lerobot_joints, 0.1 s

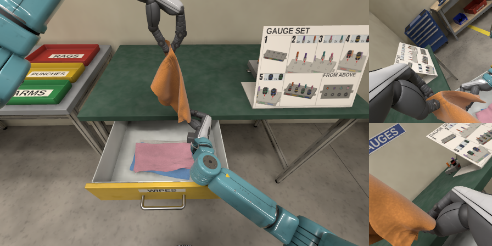R joints 28 12 -53 102 -53 -56 158, 569 -8 909, 76 64 -10, 65 -76 0, 0, tips 14 42 125, 21 50 126, 5 45 122. L joints 103 16 -56 66 96 -90 -26, 560 39 1142, 0 0 -100, -19 98 0, 0, tips 16 -41 123, 16 -56 125, 5 -55 123. Torso joints 259. Base. Head 0 49. Camera 166 0 1311, 66 0 -75, 0 -100 0
{"right_j1.pos": 27.8, "right_j2.pos": 11.7, "right_j3.pos": -53.4, "right_j4.pos": 102.0, "right_j5.pos": -52.9, "right_j6.pos": -55.7, "right_j7.pos": 157.5, "right_grip.pos": 0, "right_thumb_x.pos": 14.2, "right_thumb_y.pos": 42.4, "right_thumb_z.pos": 125.0, "right_index_x.pos": 21.2, "right_index_y.pos": 49.9, "right_index_z.pos": 125.5, "right_middle_x.pos": 4.6, "right_middle_y.pos": 44.7, "right_middle_z.pos": 122.1, "left_j1.pos": 102.9, "left_j2.pos": 15.9, "left_j3.pos": -56.0, "left_j4.pos": 65.9, "left_j5.pos": 96.2, "left_j6.pos": -90.4, "left_j7.pos": -26.3, "left_grip.pos": 0, "left_thumb_x.pos": 15.9, "left_thumb_y.pos": -41.3, "left_thumb_z.pos": 122.6, "left_index_x.pos": 16.4, "left_index_y.pos": -56.1, "left_index_z.pos": 124.7, "left_middle_x.pos": 4.8, "left_middle_y.pos": -54.5, "left_middle_z.pos": 123.4, "t1.pos": 259.1, "forward.pos": 0.0, "left.pos": 0.0, "turn_left.pos": 0.0, "pan.pos": 0.0, "tilt.pos": 48.7}

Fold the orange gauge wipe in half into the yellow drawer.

{"right_j1.pos": 27.8, "right_j2.pos": 11.7, "right_j3.pos": -53.4, "right_j4.pos": 102.0, "right_j5.pos": -52.9, "right_j6.pos": -55.7, "right_j7.pos": 157.5, "right_grip.pos": 0, "right_thumb_x.pos": 18.6, "right_thumb_y.pos": 73.3, "right_thumb_z.pos": 109.8, "right_index_x.pos": 18.8, "right_index_y.pos": 29.0, "right_index_z.pos": 115.2, "right_middle_x.pos": 4.8, "right_middle_y.pos": 41.5, "right_middle_z.pos": 120.2, "left_j1.pos": 102.9, "left_j2.pos": 15.9, "left_j3.pos": -56.0, "left_j4.pos": 65.9, "left_j5.pos": 96.2, "left_j6.pos": -90.4, "left_j7.pos": -26.3, "left_grip.pos": 0, "left_thumb_x.pos": 18.7, "left_thumb_y.pos": -63.4, "left_thumb_z.pos": 112.3, "left_index_x.pos": 19.5, "left_index_y.pos": -38.3, "left_index_z.pos": 116.8, "left_middle_x.pos": 5.0, "left_middle_y.pos": -49.0, "left_middle_z.pos": 120.8, "t1.pos": 259.1, "forward.pos": 0.0, "left.pos": 0.0, "turn_left.pos": 0.0, "pan.pos": 0.0, "tilt.pos": 48.7}
